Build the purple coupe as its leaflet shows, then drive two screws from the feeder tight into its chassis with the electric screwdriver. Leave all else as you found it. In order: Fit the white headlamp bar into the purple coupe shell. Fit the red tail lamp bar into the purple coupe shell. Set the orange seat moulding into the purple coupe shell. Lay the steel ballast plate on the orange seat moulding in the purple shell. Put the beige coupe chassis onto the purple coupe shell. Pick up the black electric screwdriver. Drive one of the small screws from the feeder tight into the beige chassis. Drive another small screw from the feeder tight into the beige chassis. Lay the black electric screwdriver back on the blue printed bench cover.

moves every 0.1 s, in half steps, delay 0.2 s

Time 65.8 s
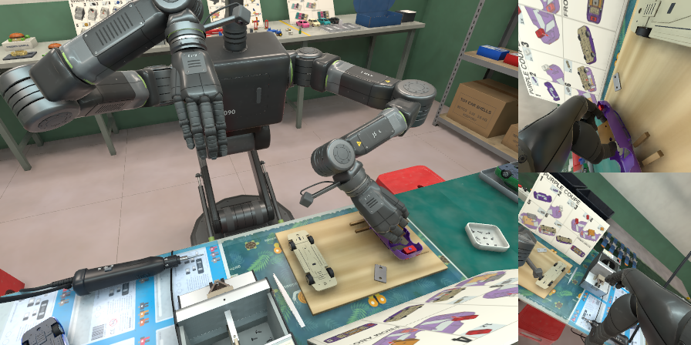C539 R481566356500600500529500404096t515488623i521606624m504606625r487607622l472604602e403552366 L574629353560576525467495594023t515481624i515428625m506457571r490460563l479461557e597581415

hold
Lt500494499i500506499m500500498l500500499
Lt500498500i500502500m500500501r500500501
Lt500501500i500499500l500501501
Lt500501500i500499500
Lt500502500i500498500
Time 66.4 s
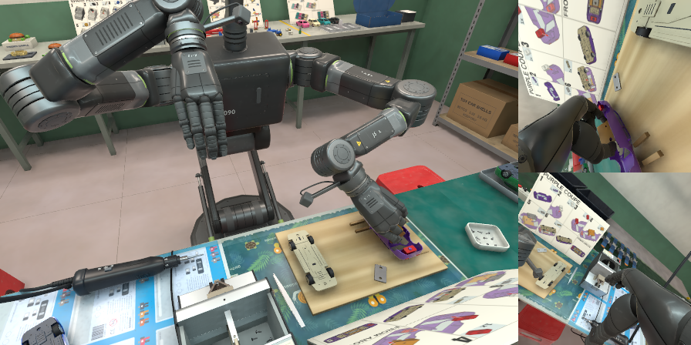C539 R481566356500600500529500404096t515488623i521606624m504606625r487607622l472604602e403552366 L574629353560576525467495594024t515481624i515428626m506457566r490460559l479461554e596581415

Lt500503500i500498500
Lt500503500i500497500
Lt500501500i500496500m500500502r500500502l500500501
Li500498500m500500504r500500503l500500503
Lm500500505r500499503
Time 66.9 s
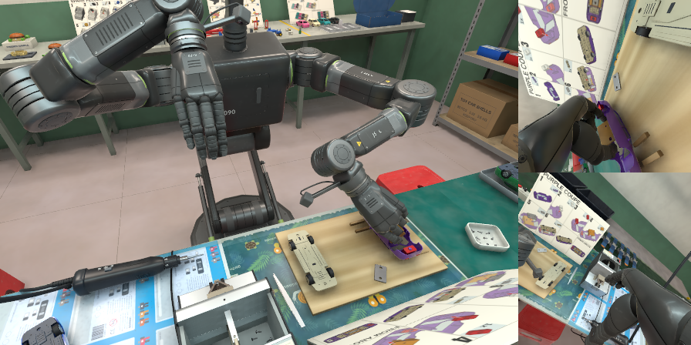C539 R481566356500600500529500404096t515488623i521606624m504606625r487607622l472604602e403552366 L574629353560576525467495594029t515484624i515424626m506456568r490460561l478461555e597581416

L499498501500500497500m500500504r500500503l500499503
L500500503497504494500l501500502
L500502506493508490500r500500502
hold
hold
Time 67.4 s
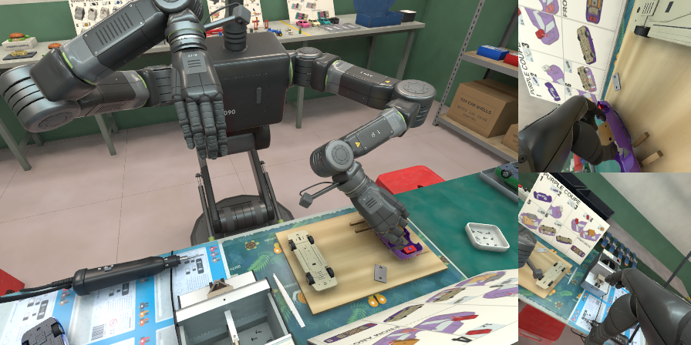C539 R481566356500600500529500404096t515488623i521606624m504606625r487607622l472604602e403552366 L574629353562575524468496594030t515484624i515422626m506457574r490460565l478461559e596581415

hold
Lt500497500i500504500
Lt500495500i500506500
Lt500495500i500507500
Lt500495500i500507500
Lt500498500i500505499
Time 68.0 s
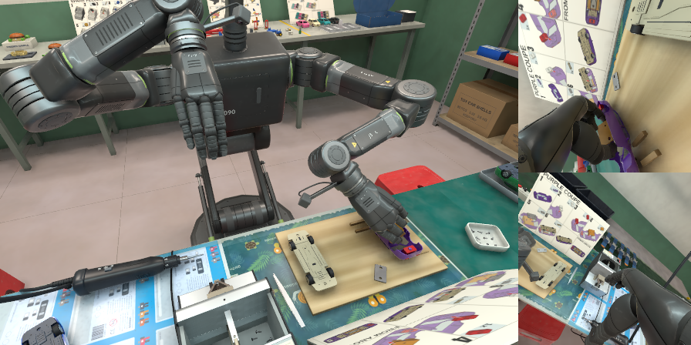C539 R481566356500600500529500404096t515488623i521606624m504606625r487607622l472604602e403552366 L574630354565573521470499595026t515482624i515425626m506457574r490460566l479461559e597581416

Lt501493499i501508498m500500498r500500498l500499498
Lm500500497r500500497l500500497
Lt501490498i501508498m500500497
Lm500500497r500500497l501500498
Lt500492499m500500497r500500497l501499498
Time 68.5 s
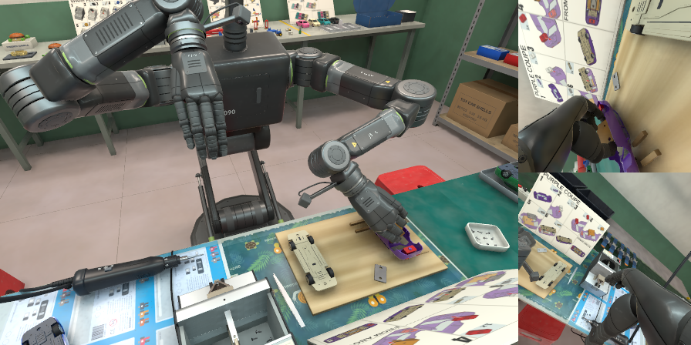C539 R481566356500600500529500404096t515488623i521606624m504606625r487607622l472604602e403552366 L574630354565573521470499595023t515481625i515429625m506457572r491460564l479461558e597581416

Lm500500497l500499498
Lm500500497r499500497l500500498
hold
Lm500499498r500499498l500499498
L501492501497500509500
L503486503494500519500
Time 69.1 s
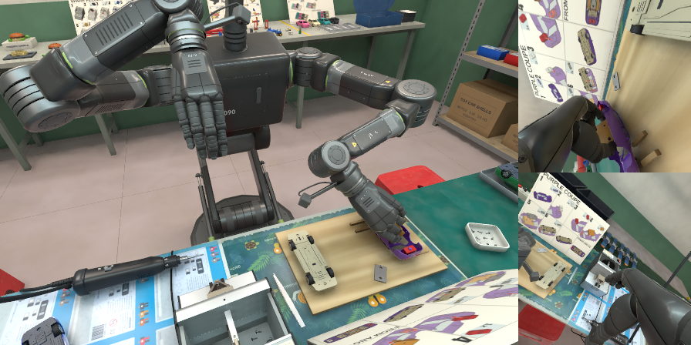C539 R481566356500600500529500404096t515488623i521606624m504606625r487607622l472604602e403552366 L574630354565573521470499595022t515480625i515429625m506456566r490460559l479460554e597581416

L507482504491500527500m500500499r499499499
L507484504488500533500e534496540
L509488503489498536500e535498544
L509490503487498537500e533502547
L509492503489500539500
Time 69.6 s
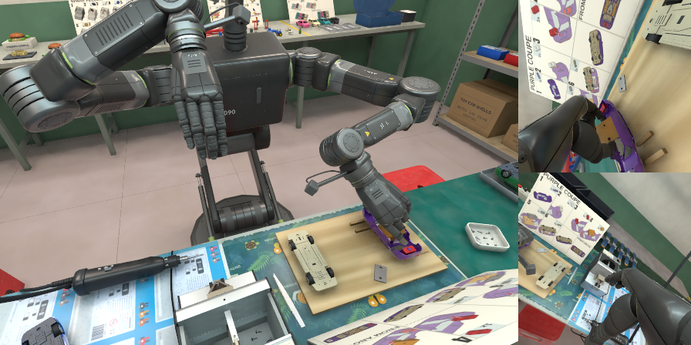C539 R481566356500600500529500404096t515488623i521606624m504606625r487607622l472604602e403552366 L575628354551585516470500595023t515480625i515429625m506456565r490459558l479459552e602581422

L509490503487500537500
L509492503487498537500
L509494503489498536500
L507494501491500530500
L504494501492500523500
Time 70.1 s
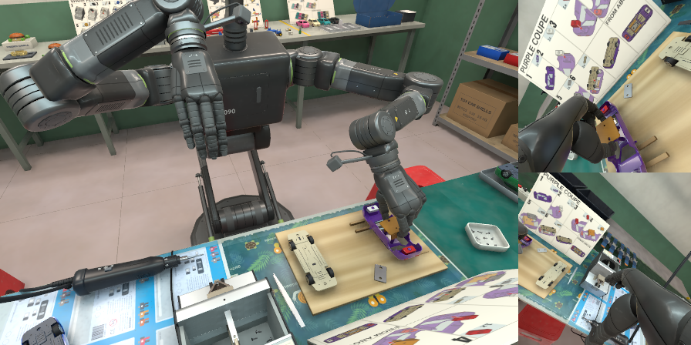C539 R481566356500600500529500404096t515488623i521606624m504606625r487607622l472604602e403552366 L576626354520598506469500595023t515480625i515429625m506456564r490459558l478459552e610582435

L501496501495500514500
L501498501496500510500
L501498501
hold
hold
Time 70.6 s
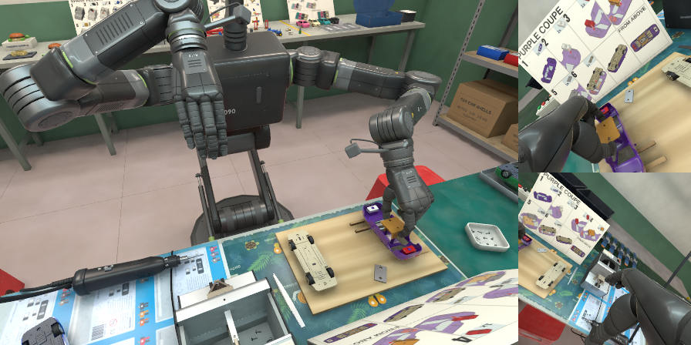C539 R481566356500600500529500404096t515488623i521606624m504606625r487607622l472604602e403552366 L576626353501600500469500595023t515480625i515429625m506456564r490459558l478459552e613584442

hold
L499504501507500501500
L497510500513500501500
L497510500513500501500
L497506500510502501500
L499504501507502501500
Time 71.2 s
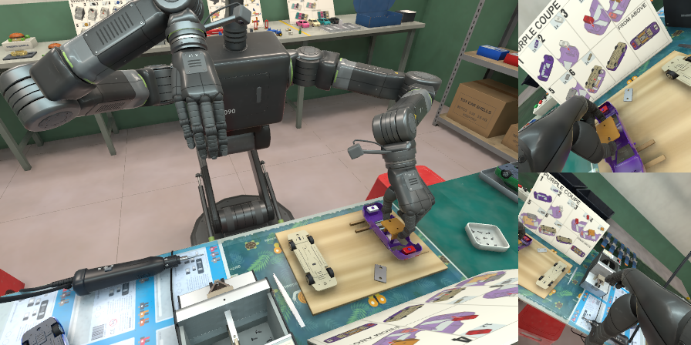C539 R481566356500600500529500404096t515488623i521606624m504606625r487607622l472604602e403551366 L576627353500600504469496595023t515480625i515429625m506456564r490459558l478459552e613584441

L499502501
hold
hold
hold
L500500500500498503500
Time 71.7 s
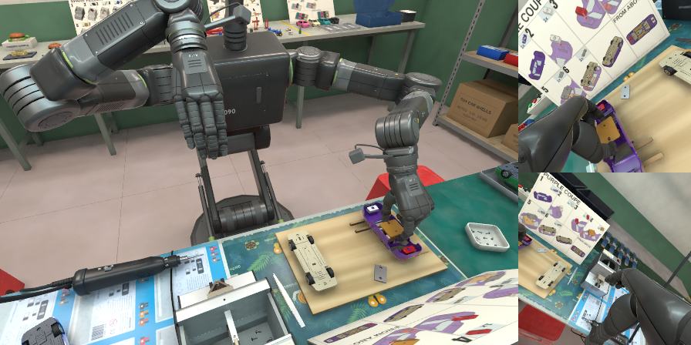C539 R481566356500600500529500404096t515488623i521606624m504606625r487607622l472604602e403551366 L576629353499600510469490595023t515480625i515429625m506456564r490459558l478459552e612584439

L500502500
L500502500500500503500
L499500501
hold
L496498502
L499498501
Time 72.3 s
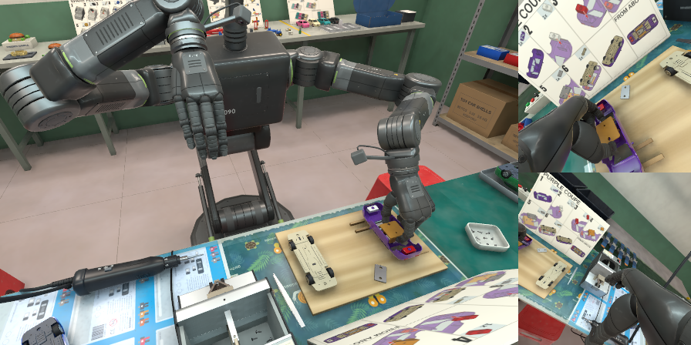C539 R481566356500600500529500404096t515488623i521606624m504606625r487607622l472604602e403551366 L576630353497599510469489595023t515480625i515429625m506456564r490459558l478459552e612584440

hold
L501498501
hold
hold
L497498503
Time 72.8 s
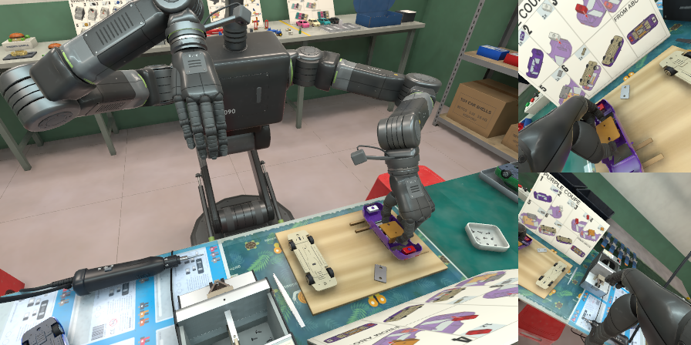C539 R481566356500600500529500404096t515488623i521606624m504606625r487607622l472604602e403551366 L576630353497599510469490595023t515480625i515429625m506456564r490459558l478459552e612585440

hold
hold
L499500501
L499502501
hold
hold
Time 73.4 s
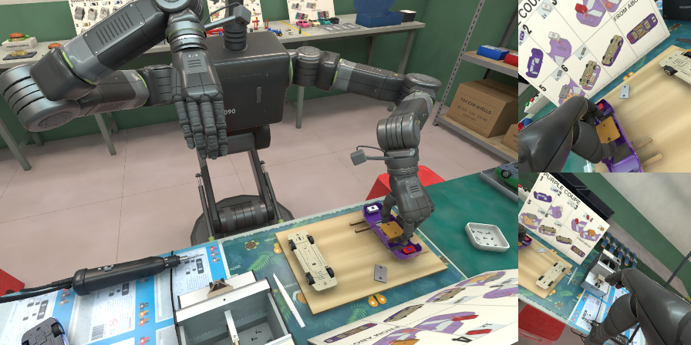C539 R481566356500600500529500404096t515488623i521606624m504606625r487607622l472604602e403551366 L576630353497599510469490595023t515480625i515429625m506456564r490459558l478459552e612585440

hold
L499502501
L499504501
L499504501
L500502500
hold
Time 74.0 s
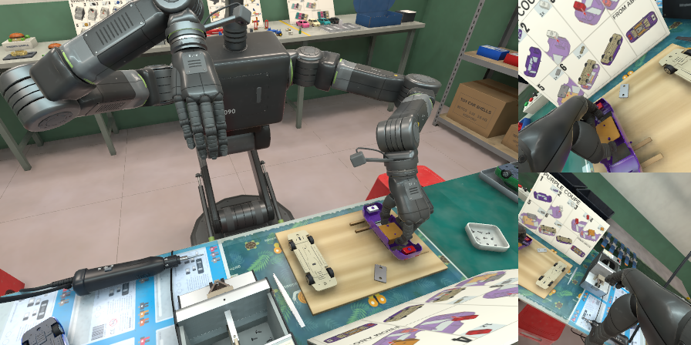C539 R481566356500600500529500404096t515488623i521606624m504606625r487607622l472604602e403551366 L576631353497599510469489595023t515480625i515429625m506456564r490459558l478459552e612585440

L499498501t501493499i500505500r500499500
Lt500498500i500502500r500499500
Lt500501500i500499500r500501500
Lt500502500r500501500
Lt500502500i500498500
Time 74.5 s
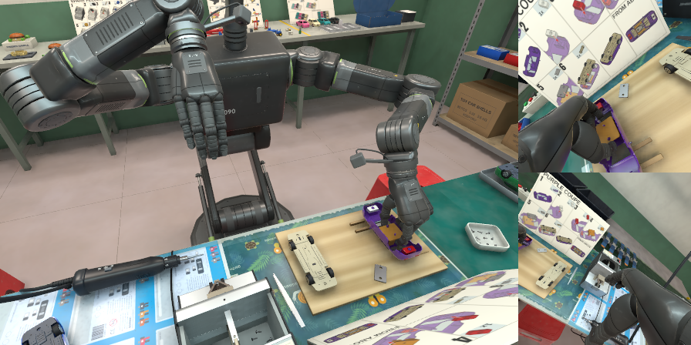C539 R481566356500600500529500404096t515488623i521606624m504606625r487607622l472604602e403551366 L576632353497599510469490595024t515481625i515428626m506456564r490458558l478459552e612585440

Lt500502500i500498500
Lt500504500i500496500
Lt500503500i500496500m500501503r500500502l500501502
Lt500501500i500497500m500500506l501502503
Li500498500m500501507r500501506l500501505
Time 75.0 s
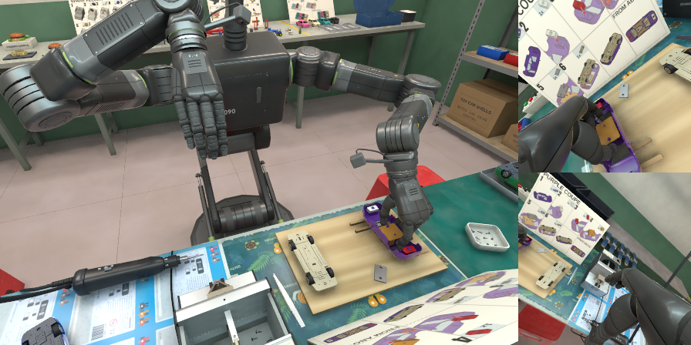C539 R481566356500600500529500404096t515488623i521606624m504606625r487607622l472604602e403551366 L576632353497599510469489595030t515485625i515425625m506456565r490459558l478459552e612585440

Lm500500506
Lr500500504l500500503
Lr500500502
Lm500500501r500500502l501500502
hold
L499490501
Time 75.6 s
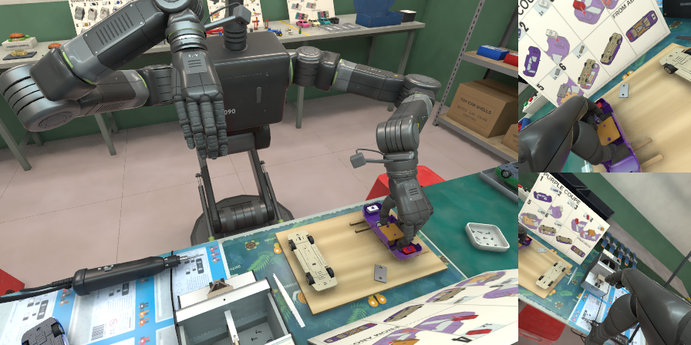C539 R481566356500600500529500404096t515488623i521606624m504606625r487607622l472604602e403551366 L576632353497599510469489595031t515485625i515422625m506457574r490460565l478461559e612585440

L499456501
L499422501e501464493
L499436501
L499472501
L499496501
hold
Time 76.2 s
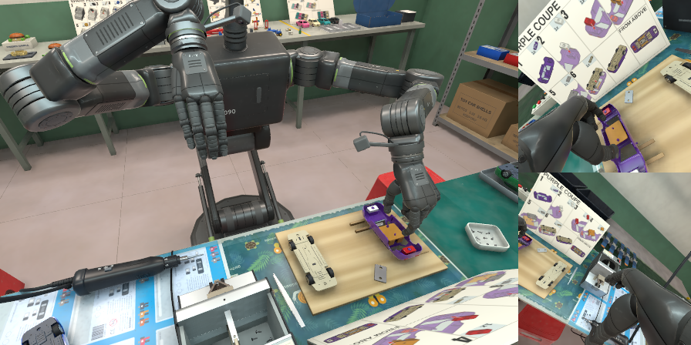C539 R481566356500600500529500404096t515488623i521606624m504606625r487607622l472604602e403552366 L576621353497599510469490595031t515485625i515422625m506457574r490460566l479461560e612580439

hold
Lt500503501i500496501
Lt501511501i500487501
Lt500520500i500480500
Lt500522498i500480498
Lt500516497i500486497
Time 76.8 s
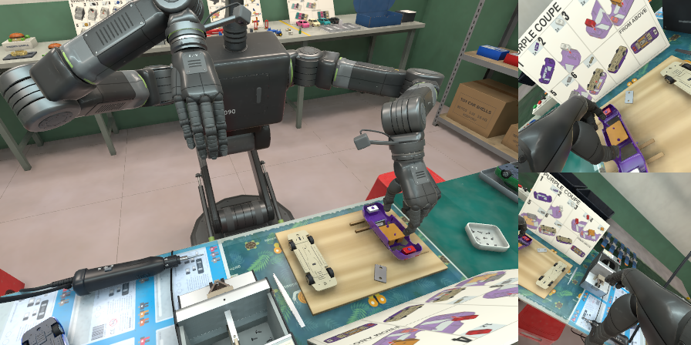C539 R481566356500600500529500404096t515488623i521606624m504606625r487607622l472604602e403552366 L576621353497599510469490595038t515489625i515416626m506457574r490460566l479461560e612580439

hold
hold
hold
hold
L493498490497508500500t500492501i500503501
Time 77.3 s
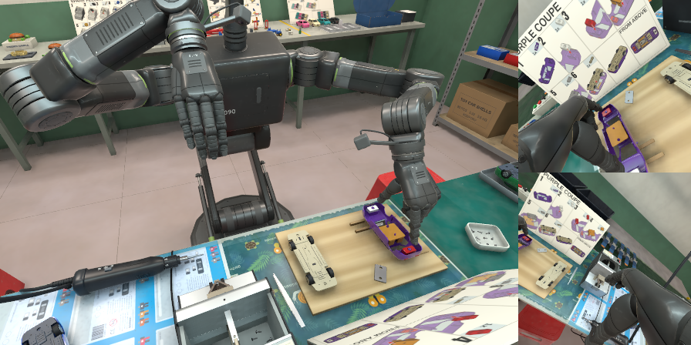C539 R481566356500600500529500404096t515488623i521606624m504606625r487607622l472604602e403552366 L576621353497599510469489595071t515512623i515395624m506457574r490460566l479461560e612580439

L487496479494518500500t500486501i500509501
L479496470490528499500t500485500i500512501
L476496464489532498500t500488494i500512497
L473496458489536498500t500488488i500511490
L473496458490536499500t501489484i501513483
L473496456493538499500t501494497i501504498r500500499l500500499
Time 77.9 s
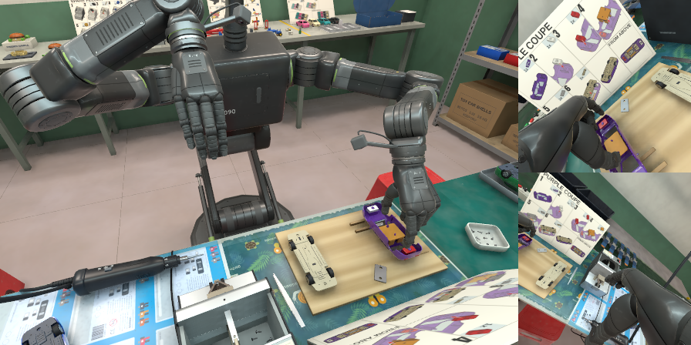C539 R481566356500600500529500404096t515488623i521606624m504606625r487607622l472604602e403552366 L573620347499600505486495599047t515495623i515409625m506457574r490460566l479461560e611581436

L472498454497538500500t500501500i500499499r501500500l500501500
L473500456497536500500t499500497i500501496r500500501l500501500
L477506463497534500500t499499497i500504496m500500499r500500499l500500499
L485518475499524501500t499496499i500504499m500500497r500500497l501500498
L491528486500514500500t500500498i500500498m500500501r499500500l500499500
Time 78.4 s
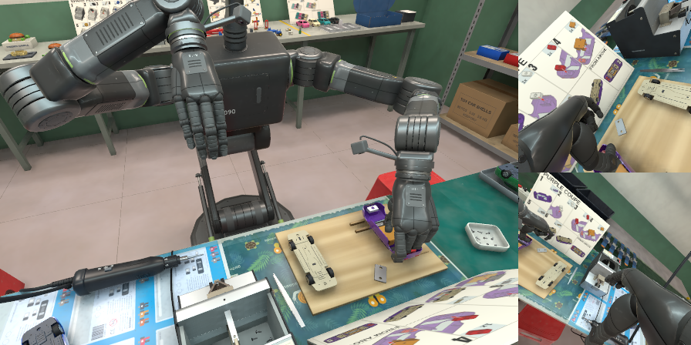C539 R481566356500600500529500404096t515488623i521606624m504606625r487607622l472604602e403552366 L566621335500600501520499598033t516486612i515419613m506457574r491460566l479462560e606583428

L496526496t500500501i500501498m500500501r500500501e494506495
L497516500500502500500t500502498i500498497m500500502
L499504501t500500499i500500499
Lt500497499i500503499m500500497r500499498l501500498
Lt501500500i500501500m500499500r500500501l501500500
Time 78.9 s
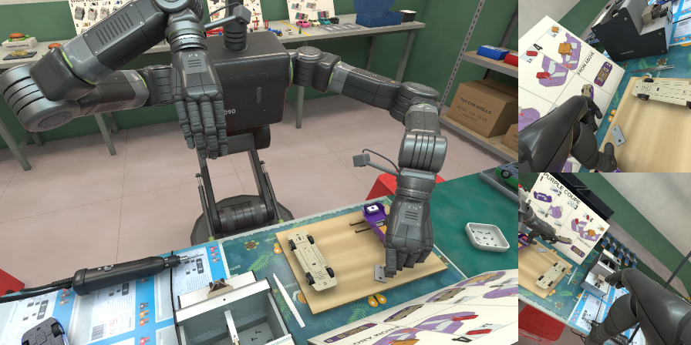C539 R481566356500600500529500404096t515488623i521606624m504606625r487607622l472604602e403551366 L564626331500600500532500595030t515485610i516422610m506457574r490460566l478461559e604585425

Lt500498499i500502499m500500499r500500499l500500499
L500500503t500501500i500499500m500500502r500500501l500500501
L500518503t500498499i500502499m500500499r500500499l500500499
L500536503499502499500t500502499i500498499m500500501r500500501l500500501
L499546501
L499544501
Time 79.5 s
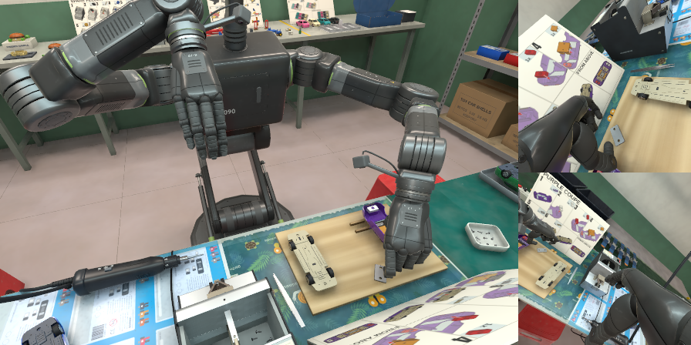C539 R481566356500600500529500404096t515488623i521606624m504606625r487607622l472604602e403551366 L564628331500600500532500595028t515483608i516424608m506456573r490460565l479461559e603586425

L499534501
L499522501
L499510501
L499506501
hold
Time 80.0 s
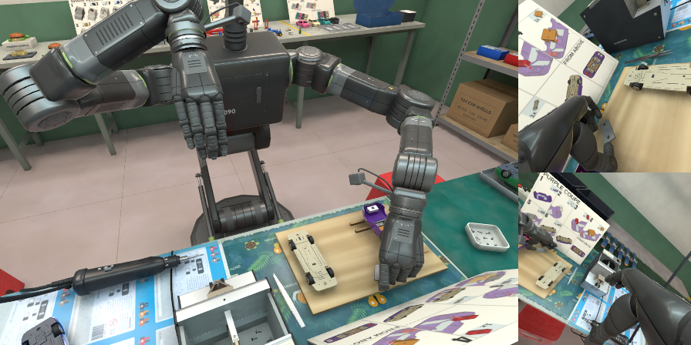C539 R481566356500600500529500404096t515488623i521606624m504606625r487607622l472604602e403551366 L564638331500600500533500594031t516485607i516422607m506456574r490460566l478461559e603591426

hold
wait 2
L500498503
L500500503
hold
L499500501t500497499i500503500
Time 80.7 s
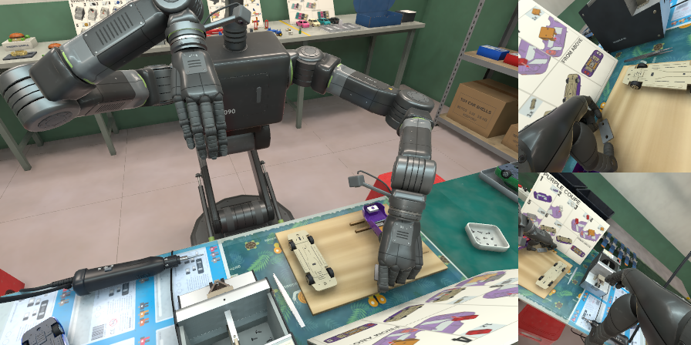C539 R481566356500600500529500404096t515488623i521606624m504606625r487607622l472604602e403551366 L564639331500600500533500594031t516485607i516422607m506456574r490460566l478461559e603592426

Lt501495499i501505500
hold
Lt501496500i501505500
Lt500497500i500505500
Li500505500
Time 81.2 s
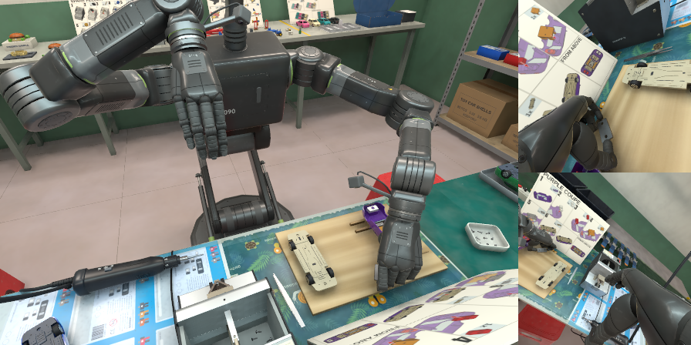C539 R481566356500600500529500404096t515488623i521606624m504606625r487607622l472604602e403551366 L564640331500600500533500594024t516480606i517426607m506456574r490460566l478461559e603592426

Lt500502500i500501500
L499500501t500499499i500502499m500500498r500500499l501500499
Lt500497499i500503499m500500497r500500497l501500497
L500502503t500496499i500504499m500500497
Li501505499m500500497r500500497l500500497
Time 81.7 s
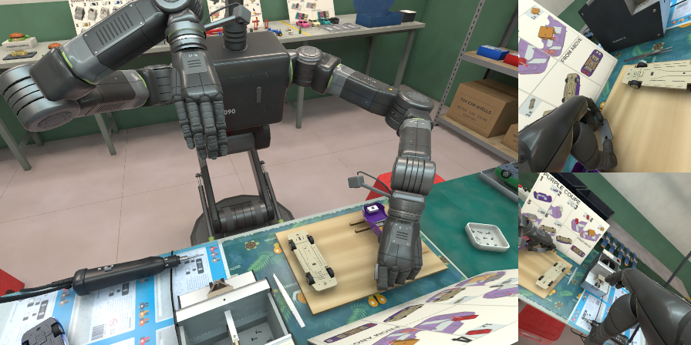C539 R481566356500600500529500404096t515488623i521606624m504606625r487607622l472604602e403551366 L564640331500600500533500594022t516480606i517430608m506456574r490460566l479461559e603592426

L500502500m500500497r500500497
Lm500500497r500500497l500500498
Lm500500497r500500497l500499498
hold
Lm500500497r500499498l500499498
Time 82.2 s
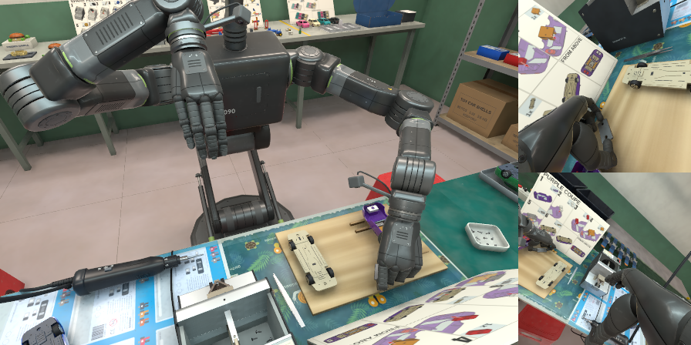C539 R481566356500600500529500404096t515488623i521606624m504606625r487607622l472604602e403551366 L564640331500600500533500594022t517479607i517429608m506456568r490460560l479460555e603592426

hold
hold
L499476501500494500500m500499499r499499499
L502450504500488500500
L508432515500480500500
L515440533500472500500
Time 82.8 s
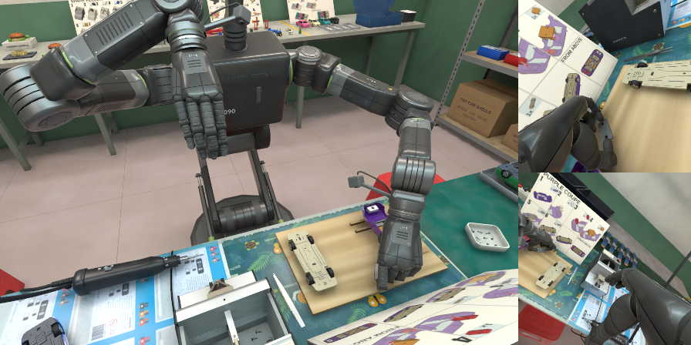C539 R481566356500600500529500404096t515488623i521606624m504606625r487607622l472604602e403552366 L564639331500600500532500595022t517479607i517429608m506456564r490459558l478459552e603591426

L524462547500466500500
L529484557500464500500
L529500557501462501500
L529504554501462501500
L526506549500462500500
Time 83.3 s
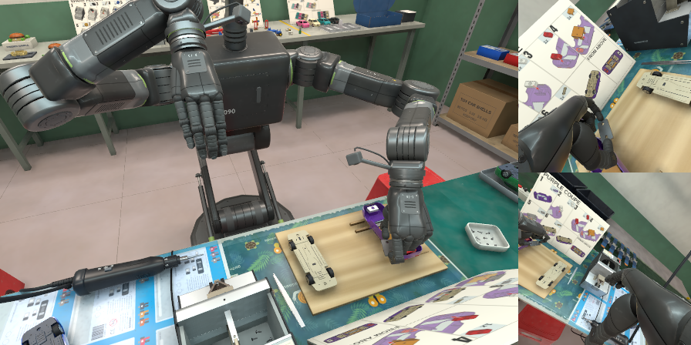C539 R481566356500600500529500404096t515488623i521606624m504606625r487607622l472604602e403551366 L568627340500600500507500600022t517479607i517429608m506455564r490458557l478459552e609587433

L523506546500464500500
L517506538500470500500e511496521
L512502525501480499500
L506500514501490499500
L503500508503494500500
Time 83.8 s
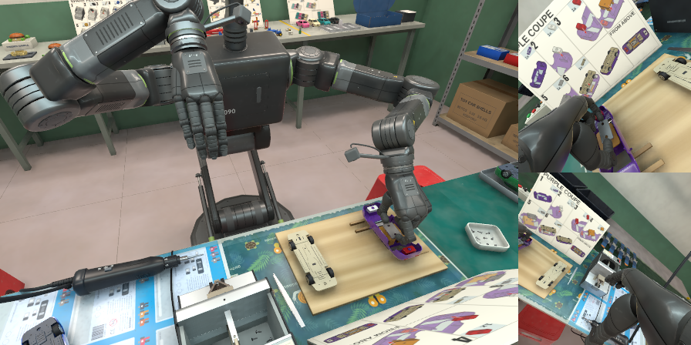C539 R481566356500600500529500404096t515488623i521606624m504606625r487607622l472604602e403552366 L575629352499600499474501597022t517479607i517429608m506455564r490458557l478459552e613587442

L500498506
hold
hold
L499498501
hold
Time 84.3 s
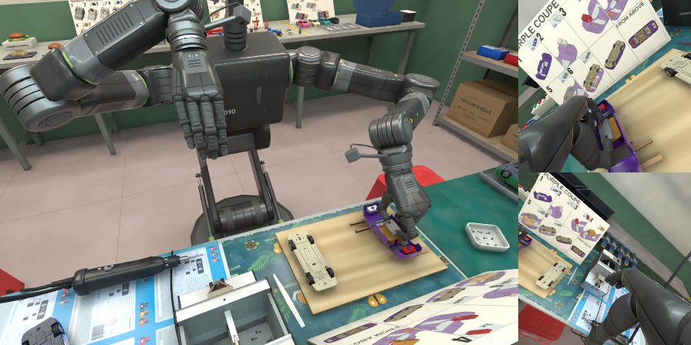C539 R481566356500600500529500404096t515488623i521606624m504606625r487607622l472604602e403552366 L576630354500600500469500595022t517479607i517429608m506455564r490458557l478459552e613586443

L499500501502500489500
L499502501505500480500
L496502502504500484500
L499502501501500493500
L499502501
L499502501
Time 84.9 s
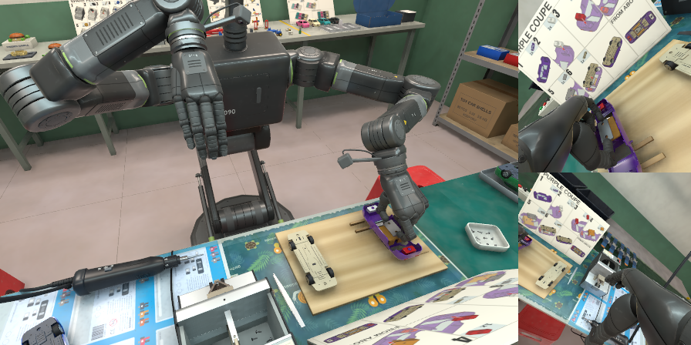C539 R481566356500600500529500404096t515488623i521606624m504606625r487607622l472604602e403552366 L576630354509600503469500595022t517479607i517429608m506455564r490458557l478459552e612586440

L499502501
L499504501
L500504503
L501504501
hold
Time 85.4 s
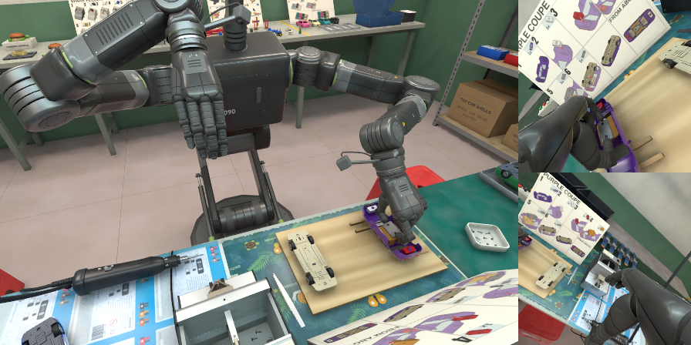C539 R481566356500600500529500404096t515488623i521606624m504606625r487607622l472604602e403552366 L576632354510599503469500595022t517479607i517429608m506455564r490458557l478459552e612587440

L499500501
hold
hold
L499500501t500499499i500503499
Lt500499500i500501500
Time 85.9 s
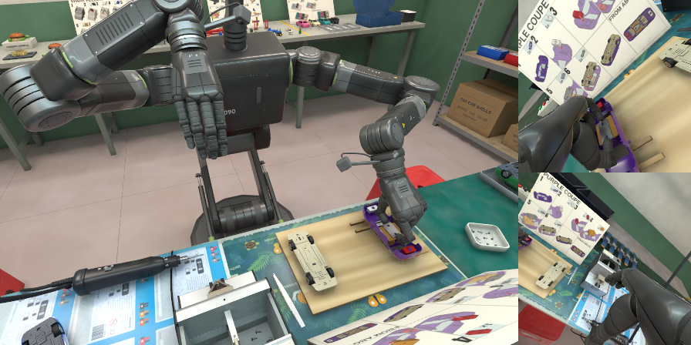C539 R481566356500600500529500404096t515488623i521606624m504606625r487607622l472604602e403552366 L576632354510599503469500595022t517479607i517429608m506455564r490458557l478459552e612587440

Lt500501500i500499500
Lt500502500i500498500
Lt499503500i500497500
Lt499504500i499496500
Li500495500
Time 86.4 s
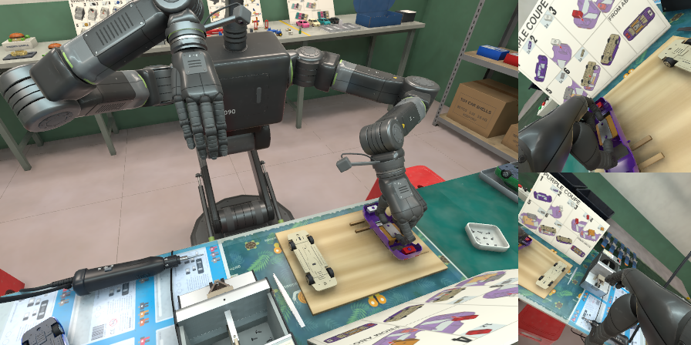C539 R481566356500600500529500404096t515488623i521606624m504606625r487607622l472604602e403552366 L576633354510599503469500595024t517480607i517428608m506455564r490458557l478459552e612587440

Lm500501503r500500502l500500502
Li500498500m500500506r500502503l500500503
Li499500500m500500506r500501506l500501503
Lt500499500m500500506
Lm500501504r500500504l500500502
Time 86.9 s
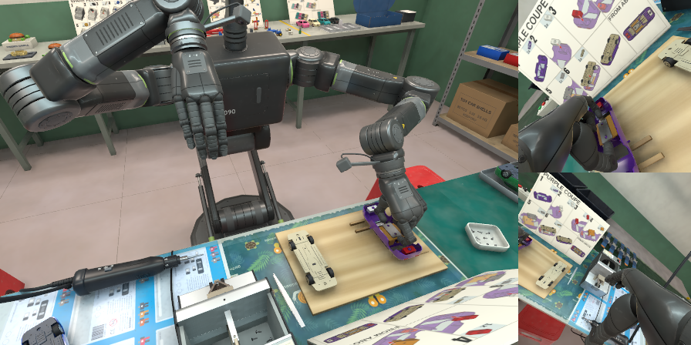C539 R481566356500600500529500404096t515488623i521606624m504606625r487607622l472604602e403552366 L576633354510599503469500595030t516484607i517422608m506456568r490460560l478459555e612587440

Lm500501503
Lr500500502l501500502
Lm500500501
L499472501
L499428501l500500501
L499418501
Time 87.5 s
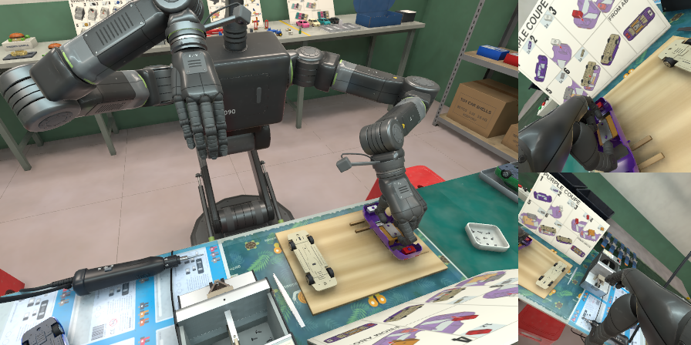C539 R481566356500600500529500404096t515488623i521606624m504606625r487607622l472604602e403552366 L576633354510599503469500595028t516483607i516423608m506457574r490460566l478460558e612587440

L499452501l500501501
hold
hold
L499498501
Lt500501501i500499502m500500501
